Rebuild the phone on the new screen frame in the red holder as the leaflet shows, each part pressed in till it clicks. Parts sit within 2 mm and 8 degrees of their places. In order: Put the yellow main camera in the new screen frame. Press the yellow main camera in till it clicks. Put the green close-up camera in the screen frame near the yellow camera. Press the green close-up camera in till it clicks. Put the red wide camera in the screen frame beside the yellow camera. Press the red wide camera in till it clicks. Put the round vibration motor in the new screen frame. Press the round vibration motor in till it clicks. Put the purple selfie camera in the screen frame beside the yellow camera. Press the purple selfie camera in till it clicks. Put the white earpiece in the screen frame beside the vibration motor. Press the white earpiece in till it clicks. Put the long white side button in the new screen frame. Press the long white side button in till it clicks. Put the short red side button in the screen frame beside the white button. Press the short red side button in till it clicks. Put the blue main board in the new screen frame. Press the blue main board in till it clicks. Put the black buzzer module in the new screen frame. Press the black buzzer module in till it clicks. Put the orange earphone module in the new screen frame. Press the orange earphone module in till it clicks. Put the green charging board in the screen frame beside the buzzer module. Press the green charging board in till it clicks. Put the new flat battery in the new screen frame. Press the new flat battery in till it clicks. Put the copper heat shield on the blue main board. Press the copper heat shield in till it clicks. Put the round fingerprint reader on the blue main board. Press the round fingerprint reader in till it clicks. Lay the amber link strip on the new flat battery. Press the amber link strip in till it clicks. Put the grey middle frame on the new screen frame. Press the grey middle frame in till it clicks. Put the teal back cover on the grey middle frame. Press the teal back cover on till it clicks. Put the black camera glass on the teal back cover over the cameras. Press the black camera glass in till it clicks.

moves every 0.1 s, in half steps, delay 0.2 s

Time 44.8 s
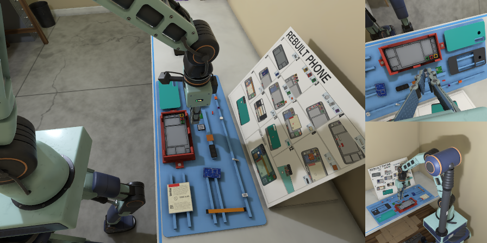C551 R499628360499599517488483598009e436503320

R441518529
R462516517
R482510507
hold
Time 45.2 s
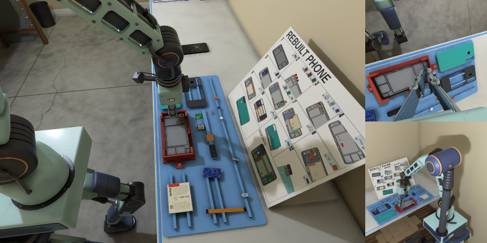C551 R484631367498597523489477597009e431501319

hold
hold
R500502500
R500504500500500502500
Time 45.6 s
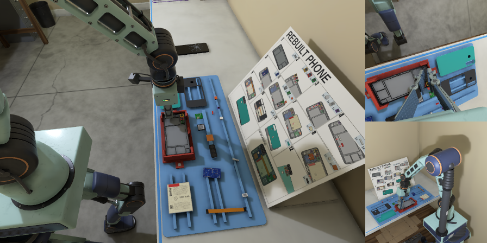C551 R483632367498597523489477597009e431501319

R500506500
R502506500
R500506500
R500504500
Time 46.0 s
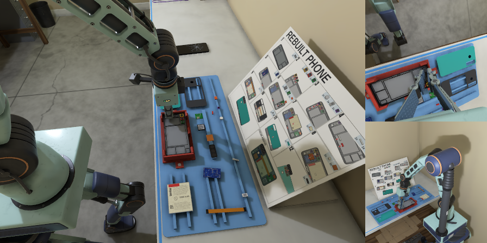C551 R483633367497597523489477597009e432502320

R500504500
hold
hold
hold
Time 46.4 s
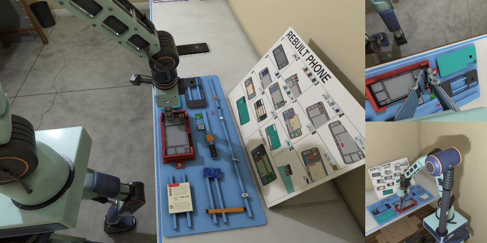C551 R483633367497597523489477597009e433502320

R500500500500500500504
hold
hold
hold
R500498502498498500500
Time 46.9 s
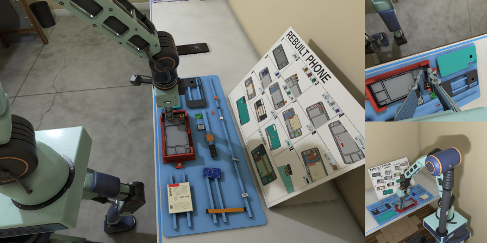C551 R483633367497597523489477597013e433502320

R498492502496496499500
R496490501490490498500
R494494501484484497500
R493500503480480496500
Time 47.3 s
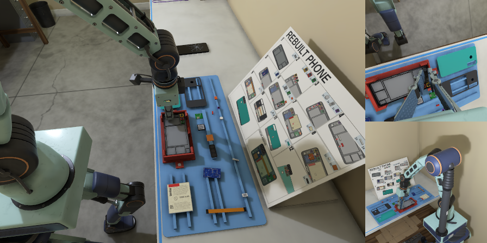C551 R483633368497598522488478597013e432502320

R491502502478480496500
R493500503481484494500
R496498501485488495500
R498498500490492498500
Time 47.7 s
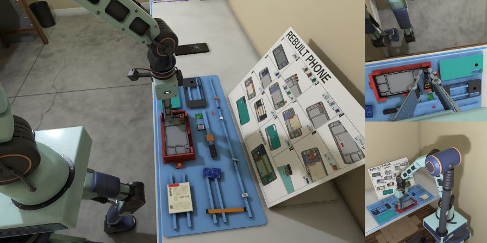C551 R481632368498600508474491596013e431502324

R500500500
hold
hold
R504500489500500500540
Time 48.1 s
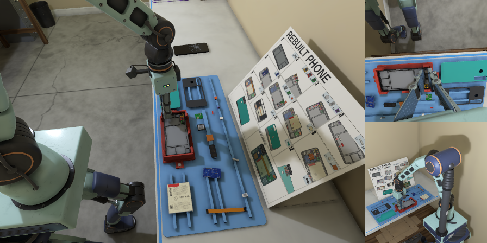C551 R481632368500600500468500595013e431503326

R509500477500500500540
R510500471502500500540
R510500473502500500540
R512500474500500500540
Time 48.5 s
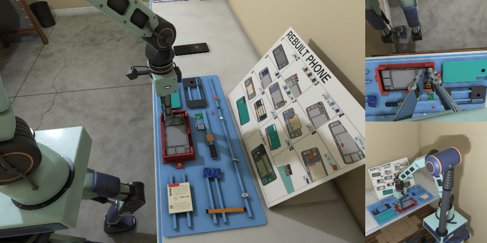C551 R482632365499600500468500595025e431502324

R512500474498500500540
R510500473500500500540
R510500473500500500538
R512500472
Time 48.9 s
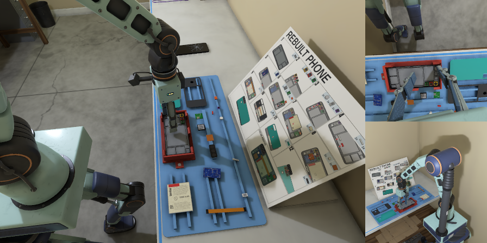C551 R484632360499600501468499595074e431502323

R511502476
R507508485
R501516494e506502511
R500518500
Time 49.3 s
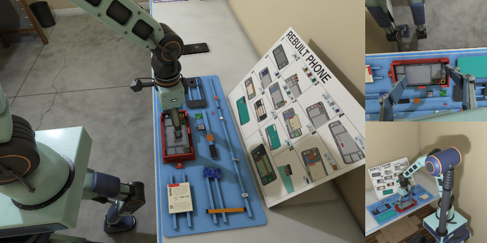C551 R486632354499600501468499595112e431502321

R500516500
R500512498
R500510500
R500510500
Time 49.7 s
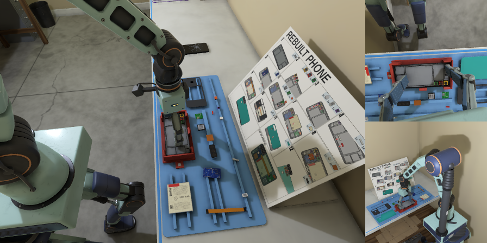C551 R486635353499600501468499595112e433502323

R500512500
R500514500
R500518500
R500520500
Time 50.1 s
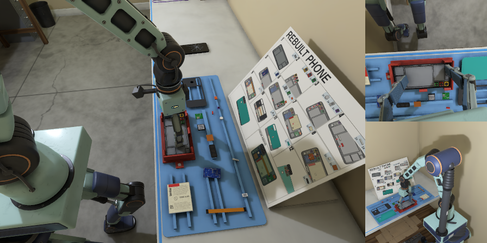C551 R486636353499600501468499595112e434503324

R500522500
hold
R500520500
R498512500
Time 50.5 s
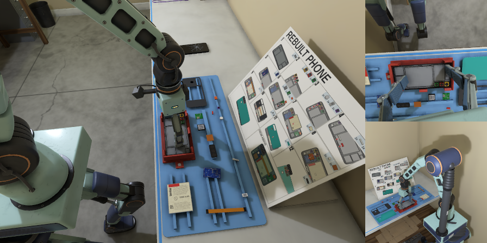C551 R486637353500600501468499595113e434503324

R498504500
hold
R500506500
hold
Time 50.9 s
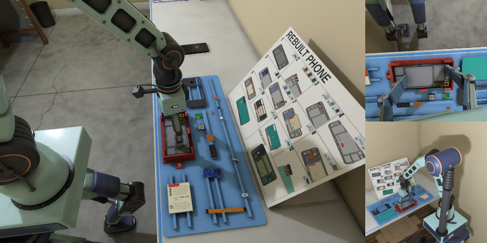C551 R486636354499600501468499595112e434503324

hold
hold
hold
R500510500
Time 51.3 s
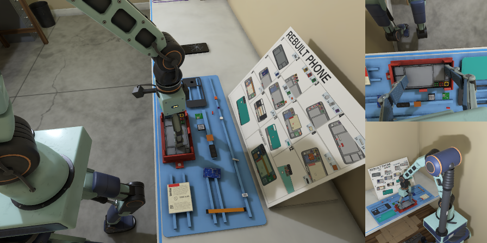C551 R486636354499600501468499595112e434503324

R500516500
R500522500
R500526500
R500528500
R500530500
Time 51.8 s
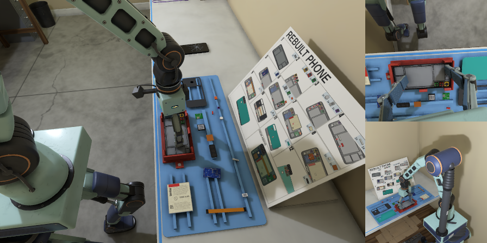C551 R486637353500600500468500595113e434503324

R500530500502500500507
R500528500
R500516502
R498506502
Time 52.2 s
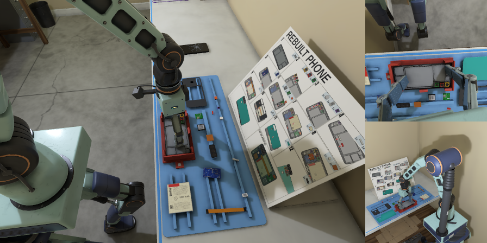C551 R487637353500600501468500595114e434503324

R498506502
hold
hold
hold
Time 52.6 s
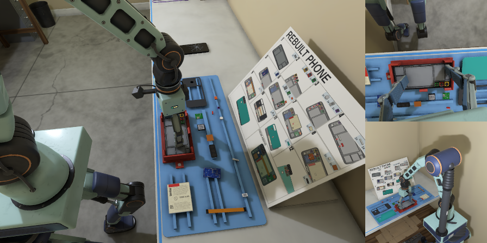C551 R486636353500600501468499595112e433503323

R500508500500500502510
hold
R500504500500500500493
hold
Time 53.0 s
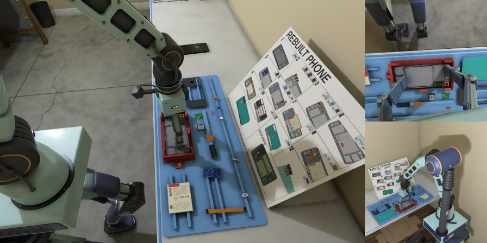C551 R486637353500600501468499595118e434503324

hold
hold
hold
R504492503500500500460
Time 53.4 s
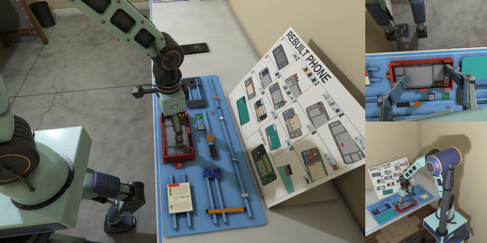C551 R486636354500600501468499595112e434503323

R512474509500502500460
R539466527498508500460
R566468546498512500460
R582480558498512500460
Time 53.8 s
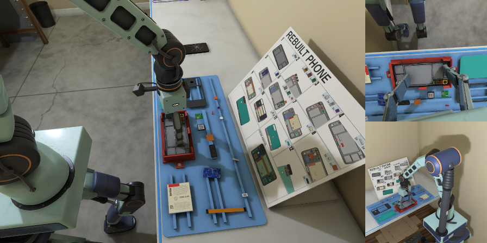C551 R488633355500600501469499595084e433503324

R584488558500512500460
R584498558500514500470
R586506559500514498500
R582514558500512498500
